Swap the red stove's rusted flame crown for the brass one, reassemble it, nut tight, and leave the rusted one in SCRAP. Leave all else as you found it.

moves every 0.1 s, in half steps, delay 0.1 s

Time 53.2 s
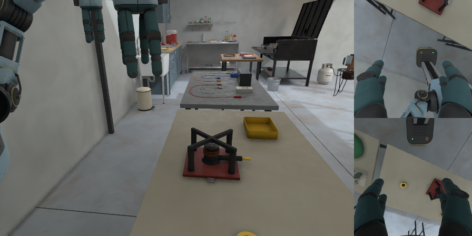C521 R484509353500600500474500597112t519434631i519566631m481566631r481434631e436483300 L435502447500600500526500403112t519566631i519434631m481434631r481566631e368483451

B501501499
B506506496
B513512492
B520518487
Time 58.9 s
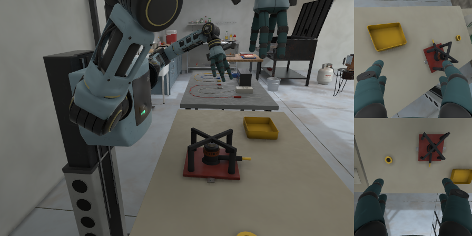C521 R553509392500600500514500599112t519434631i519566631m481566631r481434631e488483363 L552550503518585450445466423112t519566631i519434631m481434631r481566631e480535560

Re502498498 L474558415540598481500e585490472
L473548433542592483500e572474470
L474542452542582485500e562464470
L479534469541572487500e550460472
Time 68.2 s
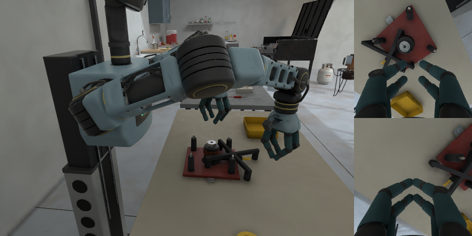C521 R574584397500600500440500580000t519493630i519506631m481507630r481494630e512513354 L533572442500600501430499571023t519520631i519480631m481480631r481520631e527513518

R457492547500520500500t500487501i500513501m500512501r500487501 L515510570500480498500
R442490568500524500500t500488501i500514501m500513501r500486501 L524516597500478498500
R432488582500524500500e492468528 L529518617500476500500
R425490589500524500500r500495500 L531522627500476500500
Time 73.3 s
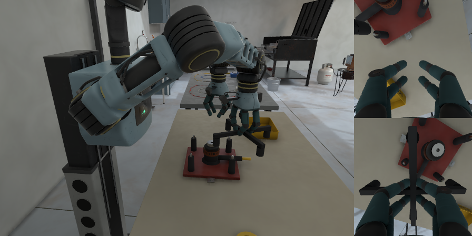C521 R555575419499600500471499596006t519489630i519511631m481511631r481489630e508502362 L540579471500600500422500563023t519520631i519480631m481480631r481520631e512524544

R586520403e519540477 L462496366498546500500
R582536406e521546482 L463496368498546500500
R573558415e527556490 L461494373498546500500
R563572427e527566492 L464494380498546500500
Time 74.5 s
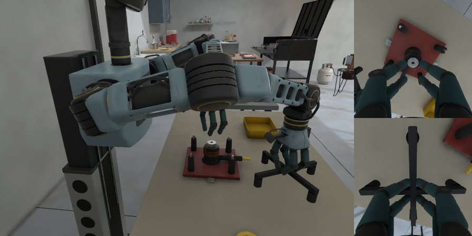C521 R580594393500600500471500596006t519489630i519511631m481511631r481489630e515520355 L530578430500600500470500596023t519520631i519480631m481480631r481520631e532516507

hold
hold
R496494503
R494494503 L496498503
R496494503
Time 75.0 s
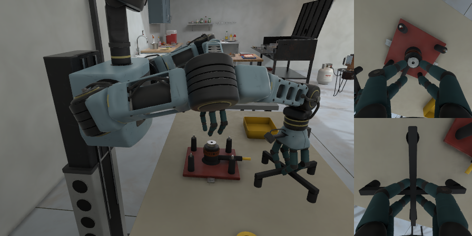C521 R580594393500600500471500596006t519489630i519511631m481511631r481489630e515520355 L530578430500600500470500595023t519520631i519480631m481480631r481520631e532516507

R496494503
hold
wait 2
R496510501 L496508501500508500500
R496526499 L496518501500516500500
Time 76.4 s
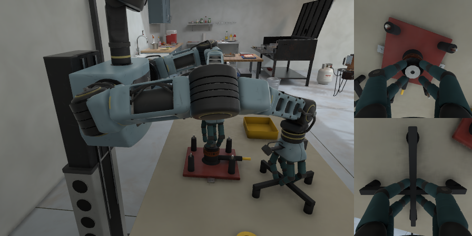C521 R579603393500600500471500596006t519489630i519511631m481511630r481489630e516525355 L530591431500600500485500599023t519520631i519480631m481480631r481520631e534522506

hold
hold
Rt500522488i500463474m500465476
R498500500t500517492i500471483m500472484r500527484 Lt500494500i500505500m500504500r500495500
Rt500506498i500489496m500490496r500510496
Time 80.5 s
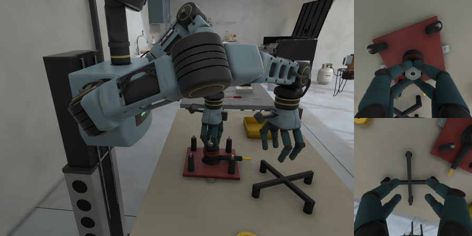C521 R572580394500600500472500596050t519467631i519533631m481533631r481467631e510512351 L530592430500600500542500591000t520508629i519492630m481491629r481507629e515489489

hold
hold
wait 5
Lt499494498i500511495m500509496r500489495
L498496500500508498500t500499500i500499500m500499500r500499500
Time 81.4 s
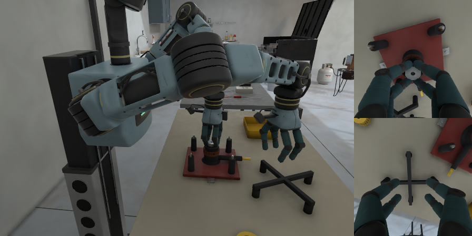C521 R572580394500600500472500596050t519467631i519533631m481533631r481467631e510512351 L530592430500600500539500592000t520508629i519491630m481491629r481508629e514489489

L498496500500544498500t500502500i500498500m500498500r500502500
L498498500500586500500t500504500i500497500m500496500r500504500
R498500500 L498498500500616500500t499509500i500493500m500492501r500508500
L498498500500628500500t499511501i500492500m500489501r500509500
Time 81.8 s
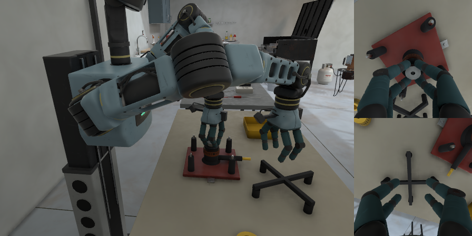C521 R572580394500600500472500596050t519467631i519533631m481533631r481467631e510512351 L530591430500600500565500576008t520511630i519487630m481488629r481512630e516490490

L498500500500630500500t499510501i500491500m500489502r500508501
L498500502500628500500t499504501i500496500m500496501r500504501
R498498500 L498500502500628500500m500500501
L498500502500628500500t500499500
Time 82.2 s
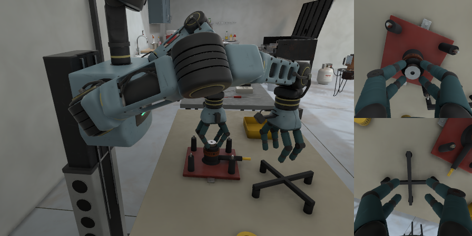C521 R572580394500600500472500596050t519467631i519533631m481533631r481467631e510512351 L530591430500600500600500509026t519521631i519479631m481478631r481520631e522496496

L496500501500630500500t500499500
L498500500500630500500e521532515
L498500500498630500500
L498500500498628500500
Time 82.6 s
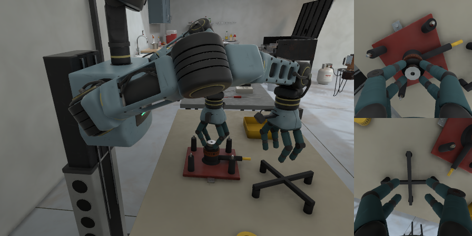C521 R572580394500600500472500596050t519467631i519533631m481533631r481467631e510512351 L530591430499600500577501437025t519520631i519479631m481480631r481520631e526503499

L496500501498628500500
L496500503500628498500e512526510
L498500502500630498500
L498498500500630500500
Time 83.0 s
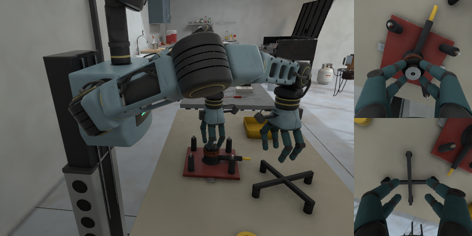C521 R572580394500600500472500596050t519467631i519533631m481533631r481467631e510512351 L530591430500600500511500401025t519520631i519479631m481480631r481520631e529508502

L498498500500630500500
L498500500498628500500e509522509
L498500502498628500500
L498500500500630500500
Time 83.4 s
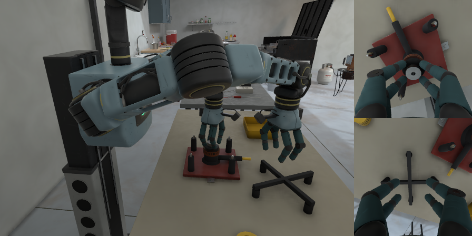C521 R572580394500600500472500596050t519467631i519533631m481533631r481467631e510512351 L530591430500600500438500421025t519520631i519479631m481480631r481520631e531512503

L498500500500630500500
L498500500500630500500
L498500500500628500500e507520505
L498498500500628500500
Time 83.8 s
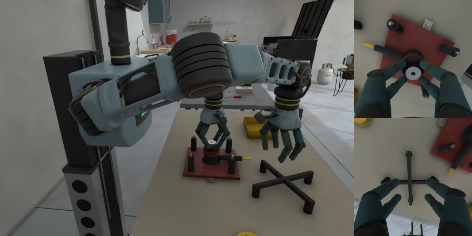C521 R572580394500600500472500596050t519467631i519533631m481533631r481467631e510512351 L530591430500600500401500487025t519520631i519479631m481480631r481520631e532516504

L496500501500628500500
L498498500500630500500
L498500500500630500500e505516503
L498500500500622502500
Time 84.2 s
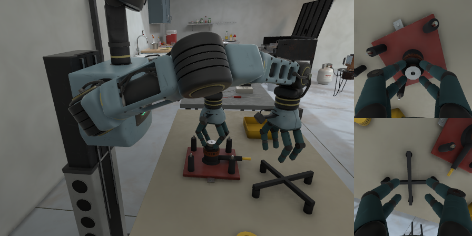C521 R572580394500600500472500596050t519467631i519533631m481533631r481467631e510512351 L530591430501600500420500560025t519520631i519479631m481480631r481520631e533520505

L498500500500586502500
L498498500500546500500
hold
hold
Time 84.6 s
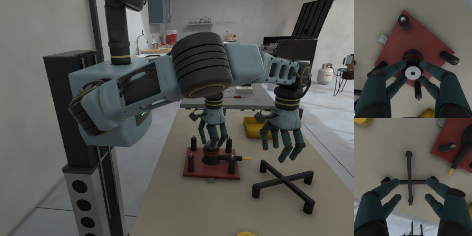C521 R572580394500600500472500596050t519467631i519533631m481533631r481467631e510512351 L530591430500600500457500590025t519520631i519479631m481480631r481520631e534522505

hold
L498500500500498500500t500495500i500505500m500505500r500495500
Lt500491500i500510500
Lt500496500m500505500
Lt500495500i500504500m500505500r500495500
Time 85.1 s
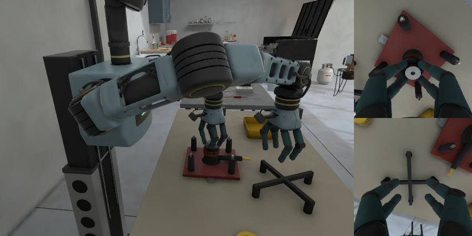C521 R572580394500600500472500596050t519467631i519533631m481533631r481467631e510512351 L530591430500600500457500590017t519516631i519483631m481483631r481517631e534522505

Lt500501500i500499500m500505500
L498500502500494500500t500499500i500501500m500501500r500499500
L498500502500458500500t500496498i500507497m500506497r500495497
L498498500500416500500t500494498i500509497m500508496r500493497e497490496
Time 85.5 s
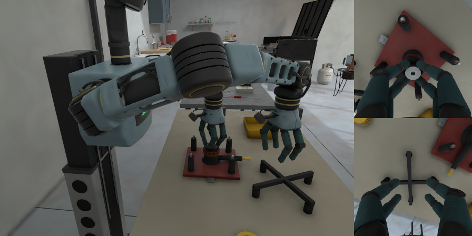C521 R572580394500600500472500596050t519467631i519533631m481533631r481467631e510512351 L530591430500600500456500590012t519514631i519486631m481487631r481513631e534522505

L498498500500384500500t500494498i500510496m500509496r500492497
L498498500500374500500t500494498i500511496m500510496r500492497
L498498502500372500500t500493497i500511495m500511495r500490495e493480497
L498498502500370500500t500492496i500513494m500512494r500488494
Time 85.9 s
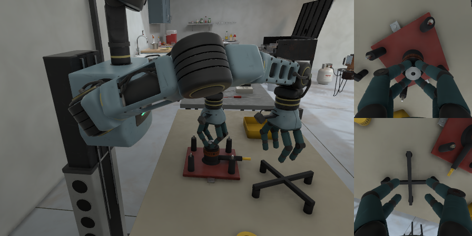C521 R572580394500600500472500596050t519467631i519533631m481533631r481467631e510512351 L530591430500600500414500551005t519511630i519490630m481490630r481511630e533520505

L498496500502370498500t500491496i500514494m500513494r500487494
L498496500502370498500i500515493m500514494r500486494
L498496500500370500500t499491497i500516493e493478493
L498496500500370500500r500486494
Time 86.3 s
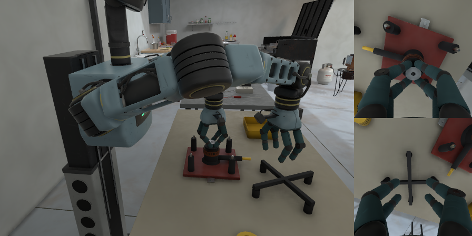C521 R572580394500600500472500596050t519467631i519533631m481533631r481467631e510512351 L530591430500600501403500476003t519510629i519491629m481491629r481510629e532516504

L498496500500370500500
L498496500502370498500
L498496500500370498500e489472492
L498496500500370500500
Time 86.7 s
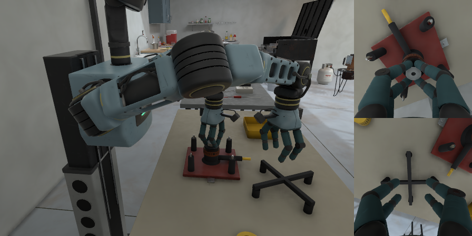C521 R572580394500600500472500596050t519467631i519533631m481533631r481467631e510512351 L530591431500600500447500415002t519510630i519492630m481491630r481510629e531513503

L498496500500370500500
L500496500500370500500t499491496m500515493r500485493
L500496500502372500500e486470486
L500496500502372500500
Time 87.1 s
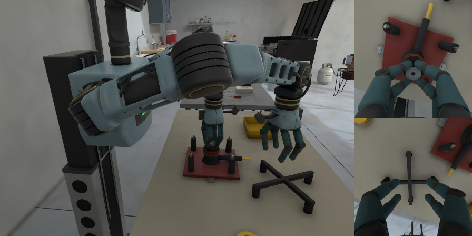C521 R572580394500600500472500596050t519467631i519533631m481533631r481467631e510512351 L529591430500600500522500402002t519510630i519491630m481491630r481510629e529508502

L500496500500370500500
L500496500500370500500
L500496500500370500500
L500496500502370500500
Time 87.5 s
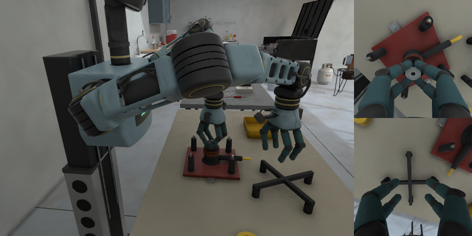C521 R572580394500600500472500596050t519467631i519533631m481533631r481467631e510512351 L529591430500600500584500446002t519509630i519491630m481491630r481509629e526503499

L500496500502370500500e474462476
L500496500500370500500m500514493r500487494
L500496500500370498500
L500496500500370498500
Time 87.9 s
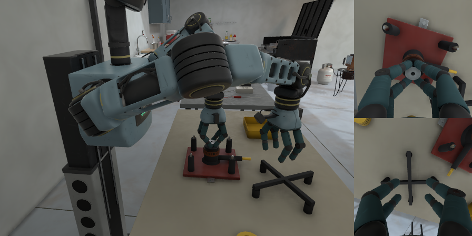C521 R572580394500600500472500596050t519467631i519533631m481533631r481467631e510512351 L529591430500600500598501520002t519509630i519491630m481491630r481509629e522497496

L500496500502370500500
L500496500500378500500
L500496500500414500500
hold
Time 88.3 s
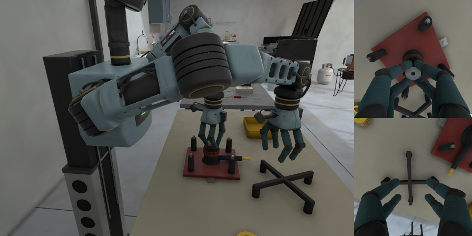C521 R572580394500600500472500596050t519467631i519533631m481533631r481467631e510512351 L529591430500600500556500583002t519509630i519491630m481491630r481509629e516490491

L500496500500486500500
hold
hold
Lt499494498i501511495m501510496r501491496
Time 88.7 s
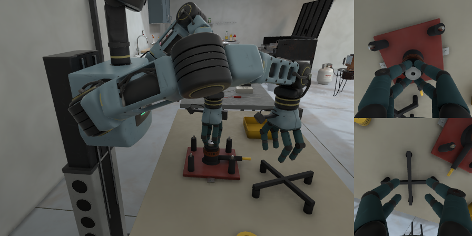C521 R572580394500600500472500596050t519467631i519533631m481533631r481467631e510512351 L529591430500600500539500592002t519509630i519491630m481491630r481509629e515489489

L500496500500500500500t500498499i500504498m500503498r500497498
Lt500501500i500499500m500499500r500501500
L500496500500508500500t500503500i500497500m500497500r500503500
L500498500500544500500t500505500i500496500m500495500r500504500
L498498500500586500500t499509500i500491500m500491500r500509500
L498500502500618500500t499509501i500490500m500491501r500509501
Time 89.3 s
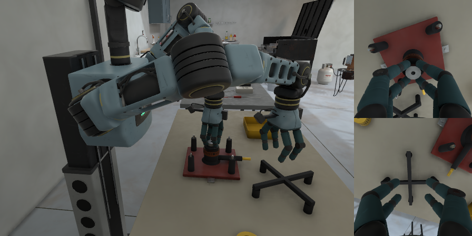C521 R572580394500600500472500596050t519467631i519533631m481533631r481467631e510512351 L530591430500600500550500587012t519514630i519486631m481486630r481514630e515489490

L498500502500628500500m500495501r500505501
L498500502500630500500t500501501i500498501
L496500501500630500500t500499500
L496500501498630500500i500501500
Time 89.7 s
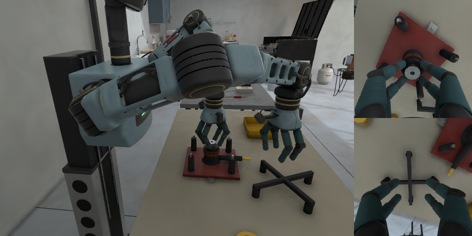C521 R572580394500600500472500596050t519467631i519533631m481533631r481467631e510512351 L530591430500600500596500528026t519521631i519479631m481480631r481520631e521495495

L498500500498630500500
L498500502500628500500e521532519
L498498502500628498500
L498498500500630498500
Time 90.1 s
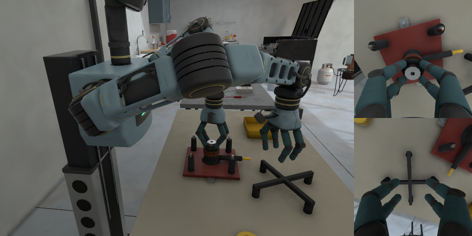C521 R572580394500600500472500596050t519467631i519533631m481533631r481467631e510512351 L530591430500600500588500453025t519520631i519480631m481480631r481520631e526502499

L498500500498630500500
L498500500500630500500e516530512
L498500502500630500500
L498500500500630500500
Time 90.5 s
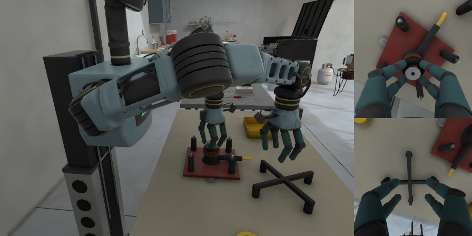C521 R572580394500600500472500596050t519467631i519533631m481533631r481467631e510512351 L530591430500600500530500404025t519520631i519480631m481480631r481520631e528507502

L496500501500630500500
L498500500498628500500e509524509
L498498500498628500500
L498498500500630500500
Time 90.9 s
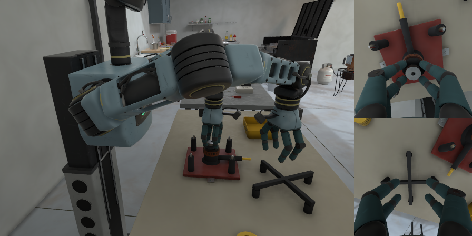C521 R572580394500600500472500596050t519467631i519533631m481533631r481467631e510512351 L530591430500600500454500411025t519520631i519480631m481480631r481520631e531512503

L498498500500630500500
L498500502500630500500e509522505
L498500502498630500500
L498500502500630500500
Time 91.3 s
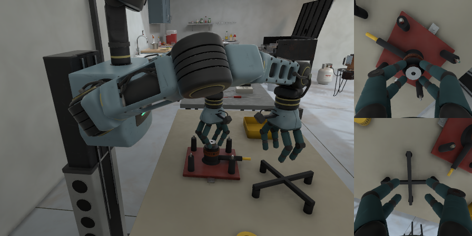C521 R572580394500600500472500596050t519467631i519533631m481533631r481467631e510512351 L530591430500600500405500469025t519520631i519480631m481480631r481520631e532516504

L498500500500630500500
L498500500500630500500e504518501
L498500500500630500500
L498500500500630500500
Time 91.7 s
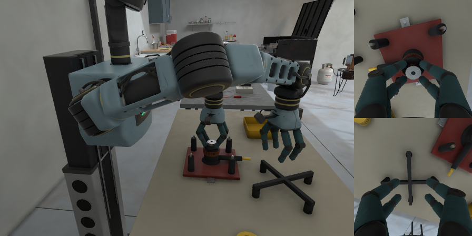C521 R572580394500600500472500596050t519467631i519533631m481533631r481467631e510512351 L530591431500600500411500545025t519520631i519480631m481480631r481520631e533519505

L496498501500622500500
L498498500500586500500
L498500500
L498500500500514500500
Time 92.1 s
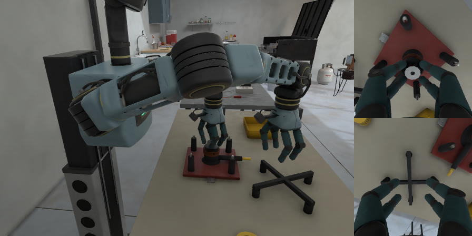C521 R572580394500600500472500596050t519467631i519533631m481533631r481467631e510512351 L530591431501600500456500590025t519520631i519480631m481480631r481520631e534522506

hold
hold
Lt500495500i500504500m500505500r500495500
L498498500500498500500
Lt500495500i500504500m500505500
